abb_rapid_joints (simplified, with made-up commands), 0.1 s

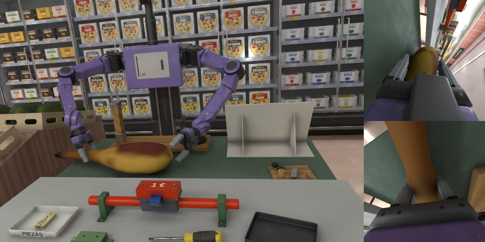R joints 80 51 67 84 88 55 116, 532 -255 837, 7 29 -95, -97 26 1, 59. L joints 71 53 61 94 -77 36 50, 591 194 881, 82 -48 -30, 26 -14 95, 77. Torso joints 839. Base. Camera 1749 458 1383, -94 -18 -29, -16 98 -9
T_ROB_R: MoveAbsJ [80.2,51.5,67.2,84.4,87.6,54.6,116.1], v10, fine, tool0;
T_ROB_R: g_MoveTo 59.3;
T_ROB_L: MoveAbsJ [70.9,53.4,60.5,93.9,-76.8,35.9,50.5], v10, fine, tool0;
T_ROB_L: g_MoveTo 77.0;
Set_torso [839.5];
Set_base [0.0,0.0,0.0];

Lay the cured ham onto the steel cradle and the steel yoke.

T_ROB_R: MoveAbsJ [80.1,51.6,67.4,84.6,87.8,54.2,116.9], v30, fine, tool0;
T_ROB_R: g_MoveTo 50.5;
T_ROB_L: MoveAbsJ [70.3,50.4,61.0,90.8,-76.8,36.5,51.1], v150, fine, tool0;
